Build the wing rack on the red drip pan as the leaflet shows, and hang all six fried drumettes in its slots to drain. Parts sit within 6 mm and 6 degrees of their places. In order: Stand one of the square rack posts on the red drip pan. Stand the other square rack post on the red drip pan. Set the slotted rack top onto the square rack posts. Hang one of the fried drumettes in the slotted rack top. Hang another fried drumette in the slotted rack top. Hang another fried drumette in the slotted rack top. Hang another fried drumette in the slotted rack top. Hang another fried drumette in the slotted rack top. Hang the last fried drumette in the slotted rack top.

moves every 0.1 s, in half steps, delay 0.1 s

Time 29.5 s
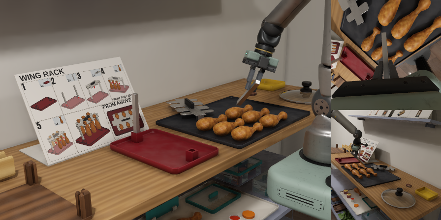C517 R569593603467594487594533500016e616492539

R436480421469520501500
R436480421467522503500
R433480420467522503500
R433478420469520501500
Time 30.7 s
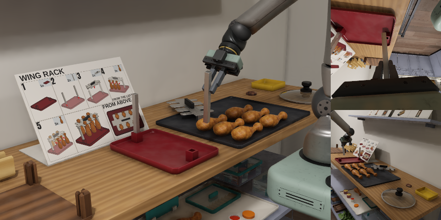C517 R526580551451569448579510439016e616492534

R450520448480514502500
R461532463486510502500
R473540476490506501500
R485536487
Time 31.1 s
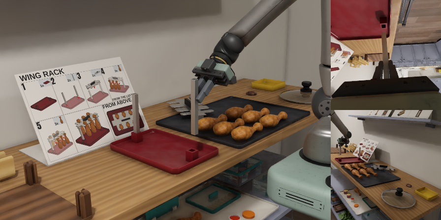C517 R516585540445562444572501431016e611492537

R495526494
R499514499500502500500
R499506501
hold
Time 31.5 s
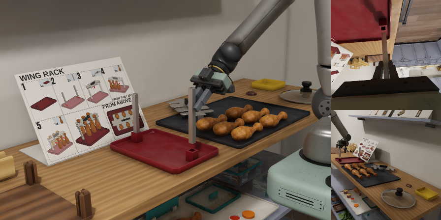C517 R515590539445561443571500430016e606493540

hold
R499514501
R499528501
R499528501
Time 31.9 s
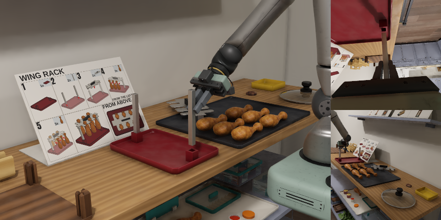C517 R515592539445561444571500430016e605493541

R503520500
R503518500
R500516500
hold
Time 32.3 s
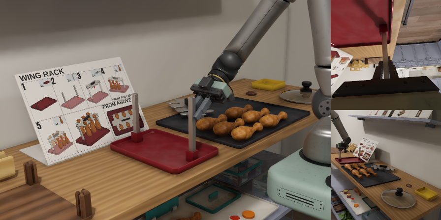C517 R515597539444561444571500430016e601494544

R500502500
hold
hold
R500516500
R500534500
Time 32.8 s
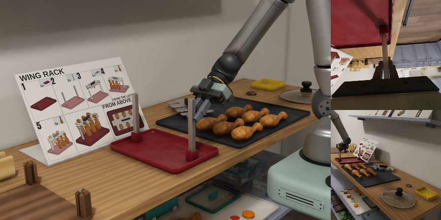C517 R515598539445561444571500430016e600494544

R500536500
R501528501
R501516501
hold
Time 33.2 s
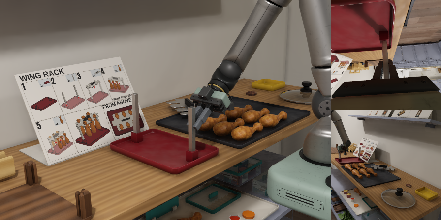C517 R515604539444561443571500430016e595495548

hold
R499506499501500499528
R499502499
hold
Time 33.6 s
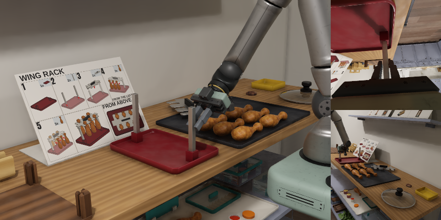C517 R515605539444560443572500430036e594495549

R504494502
R512480513504500499500
R524462527509496498500
R532452541511492498500
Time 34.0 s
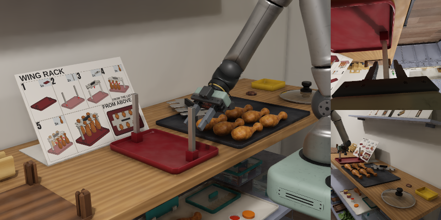C517 R516603540445561444572501430044e597495547

R530456557516490496500
R521476573523486493500
R510498585529484490500
R501508593530482491500
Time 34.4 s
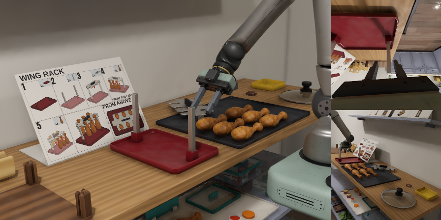C517 R522594555452572450578508438044e604493544

R501508593531480493500
R501508593533482492500
R500508592532482490500
R500508592530482491500
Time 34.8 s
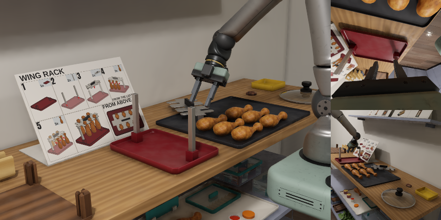C517 R522596576463585463587517453044e599495550

R501508593531482493500
R501508593533482492500
R500508595532482490500
R500506595530482491500
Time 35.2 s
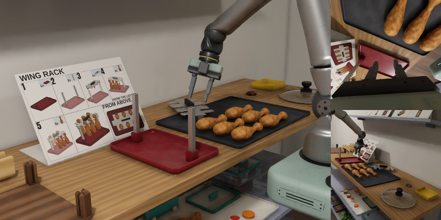C517 R522597595472593477593520469044e595496554

R501504593531482493500
R501504593533482492500
R500506595533482492500
R499504593531482493500
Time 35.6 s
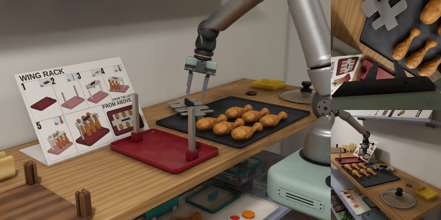C517 R522599616480598497597520487044e589499559

R499504593531482493500
R500504595531482493500
R499504593533482492500
R499502593533482492500
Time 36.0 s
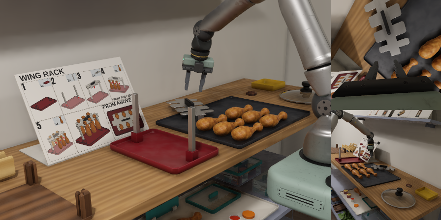C517 R522600637484597518599515506044e584503565

R497502589530482491500
R498502583527484494500
R498504572526486496500
R498516554520490495500
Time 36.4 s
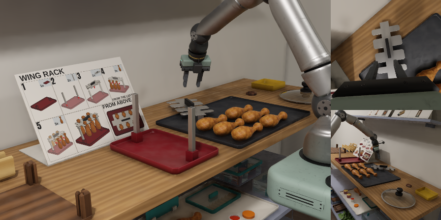C517 R521600657486592537597506521044e578507570

R495528537513492496500
R496530520509496498500
R500524508
R497514503503498500500
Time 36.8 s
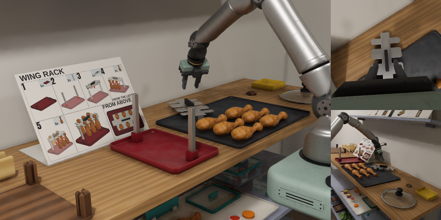C517 R521605666486588546596501528044e574511573

R500508503
hold
hold
hold
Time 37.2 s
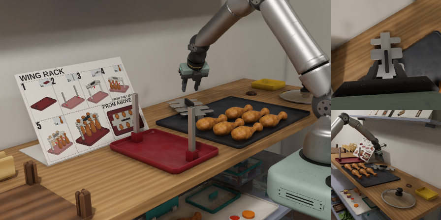C517 R520607667486587547596500529044e573511574

R500520503
R498542507
R498552510
R500548508
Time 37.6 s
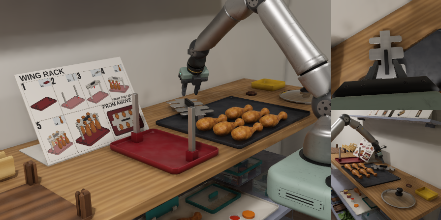C517 R520613668486587547596500529044e571513576

R498542507
R497536508
R497526508
R498518507
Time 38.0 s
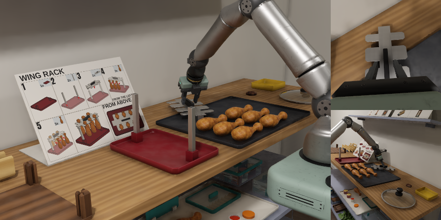C517 R520622670486587547596500528044e568518579

R500508503
hold
R500500500
hold
R500500500499500499460
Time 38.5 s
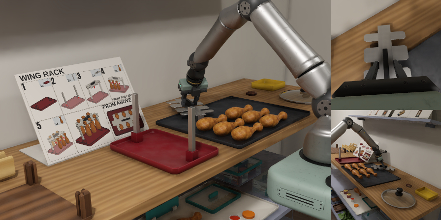C517 R519624670486587547596500528044e567519581

R500500500499500499460
R500500500500500500460
R500502500500500500486
hold
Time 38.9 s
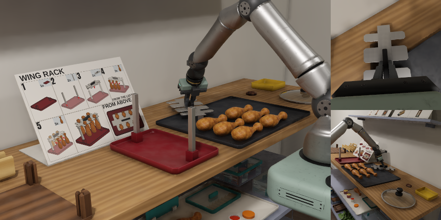C517 R519624670486587547596500528014e567519581

hold
R500476500
R500448497
R499424490501498501500
R498418474501494501500
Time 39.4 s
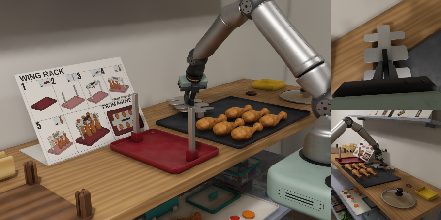C517 R519619670486587547596500528014e569517579

R495428445500490500500
R491444419501488499500
R489454405501486499500
R490456403500486500500
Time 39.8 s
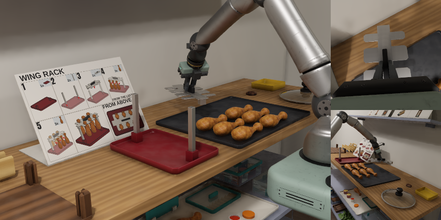C517 R518603656483587546593499536014e578505565

R492456405500486503500
R490456403499486501500
R490456403500486500500
R490456403500486500500
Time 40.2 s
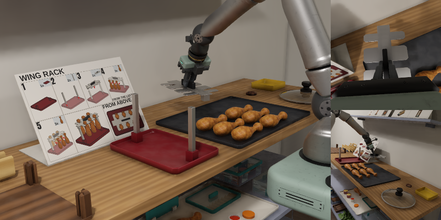C517 R517594637478587544589500545014e586499555

R490456403500486500500
R490456403500486500500
R490456403500486500500
R489454402501484501500
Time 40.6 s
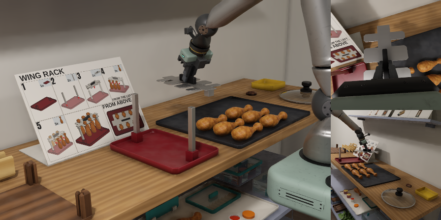C517 R515584613472587541583500556014e601493543

R489456402501486501500
R487458403499486501500
R480462404499486501500
R470468405500488500500
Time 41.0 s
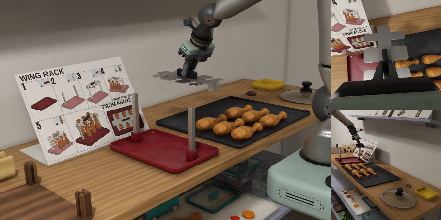C517 R513574592467586538576501565014e612492537

R452480411500488500500
R439490421500490500500
R438500432500494500500
R443502441501496501500
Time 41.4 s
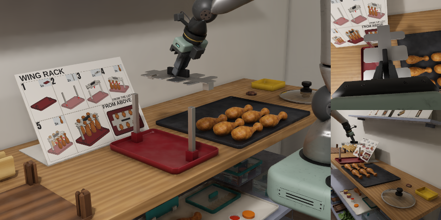C517 R504571575465587536572500570014e609492536

R454508453500496503500
R463514463499496501500
R476516476
R487514485
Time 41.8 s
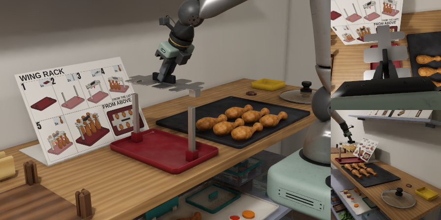C517 R493574563463586535569501572014e599493537

R493508493
hold
hold
R501498499
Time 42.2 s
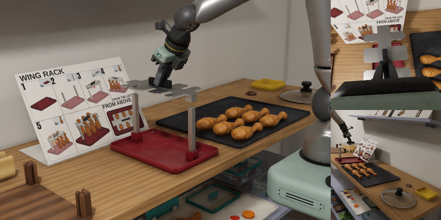C517 R491576562463586534569501572014e598494537

hold
hold
R503508500
R504518502501502499500
R503520503
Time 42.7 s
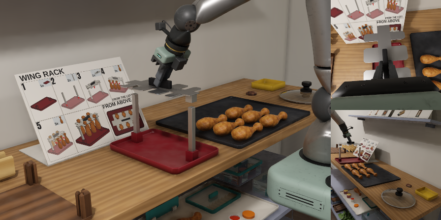C517 R491577561463586534569501572014e598494537

R501516501
R501512499
R501510499
R500506500
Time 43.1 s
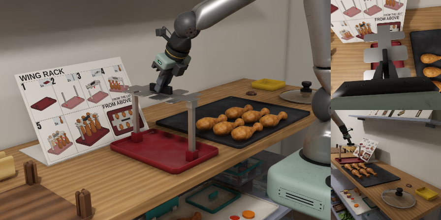C517 R492581562464586535570500571014e596494537

hold
hold
hold
R501508499
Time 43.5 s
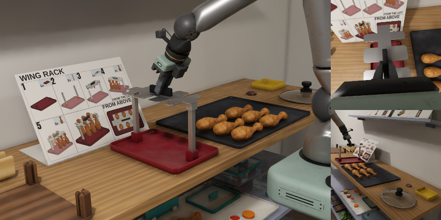C517 R492582562464586535570500571014e595494537

R501518499
R500520500
R500516500
hold
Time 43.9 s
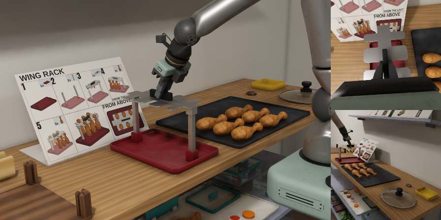C517 R492586562464586535570500571014e594494537

R501506499
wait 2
R500504500500500500529
R500502500
R500500500
R501496499
R506476495497500500500
R512452492496502501500
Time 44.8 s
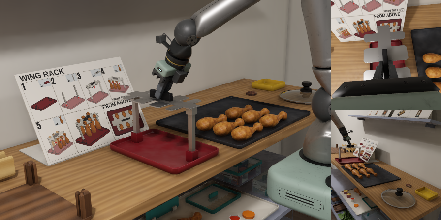C517 R492585562464586535570500571016e595494537

R528452507492508500500
R540470526485514498500
R552494548477520499500
R561514561473522500500
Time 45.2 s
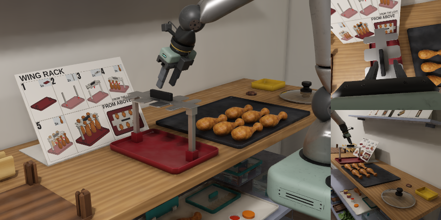C517 R497577564466589531574505567043e602493537

R563524567470522500500
R563526567470524500500
R563524567473524500500
R563524567472524499500
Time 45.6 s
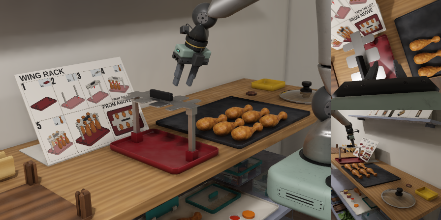C517 R511581578470594517585518550043e607492538

R562524568472524499500
R562524568472524499500
R563524567473524500500
R562524568473524500500
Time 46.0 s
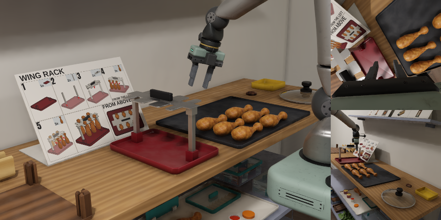C517 R526587595473596499593527526043e605493543

R561522566472522499500
R561522566472522499500
R561522566472524499500
R562522568473524500500
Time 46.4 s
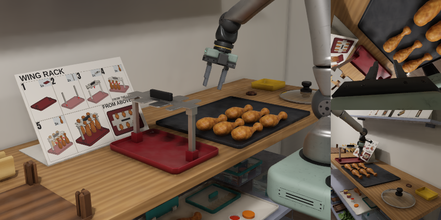C517 R538591608472595485595529506043e600494550

R562522568473524500500
R561522566472524499500e466528572
R558522566472524499500e470534576
R559522568473524500500e478540583
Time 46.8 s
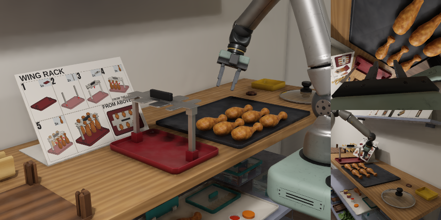C517 R552596624468590470594528482043e593499565

R562520568472524502500
R559520568472524502500
R559522568473524500500
R559520568472524499500
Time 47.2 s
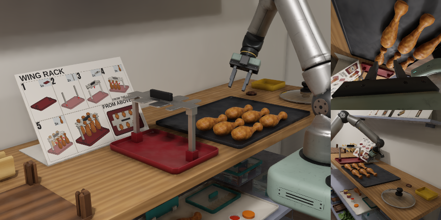C517 R565600639461582458589521459043e590509584

R556520568472522499500
R555520566473522500500
R552518560476522500500
R544518552479518500500
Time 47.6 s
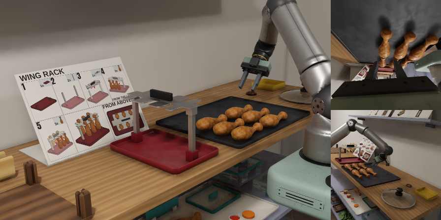C517 R578605654453572449580509441043e594524603

R527524532484514501500
R512530516489510499500
R500528503493506501500
R493526495497504500500
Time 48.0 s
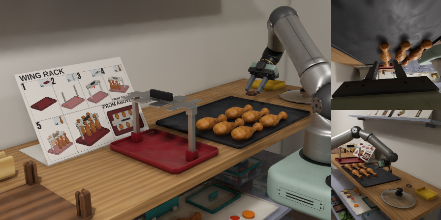C517 R584610662448565445573501431043e599535613

R495514494500502500500
R497504497
hold
hold
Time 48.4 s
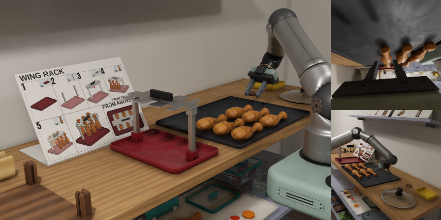C517 R583613662446564445572500430043e598536614

R496520496500500500515
R492538491
R489546491
R491544490
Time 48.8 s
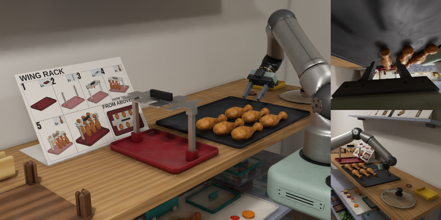C517 R582618661446564445572500430058e598537614

R491538490
R491530490e487510504
R492522491e487508501
R492514494
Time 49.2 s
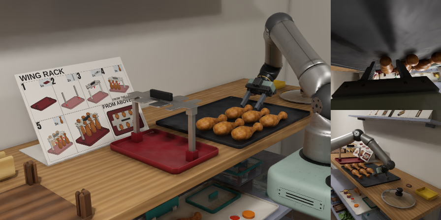C517 R580627658446564445572500430058e595541616

R496506496
R499502499
hold
hold
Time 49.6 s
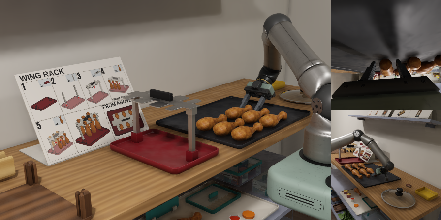C517 R579628657446564445572500430058e595541615

R500500500500500500460
R500500500500500500460
R500500500500500500460
R500500500500500500490
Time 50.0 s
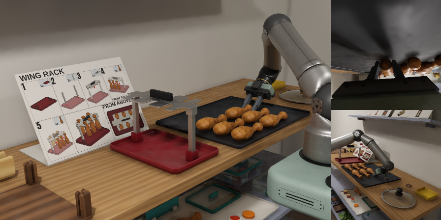C517 R579628657446564445572500430034e595541615

R500500500500500500490
R500500500500500500490
R500500500500500500490
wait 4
R496474496503498500500
R492448491508494500500
R488428487511492501500
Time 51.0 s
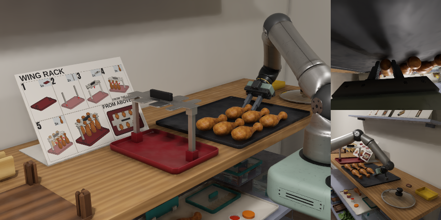C517 R579624657447565446572502431033e594536612

R484420482511492501500
R473420468516488499500
R460428453520486501500
R450436443523484501500
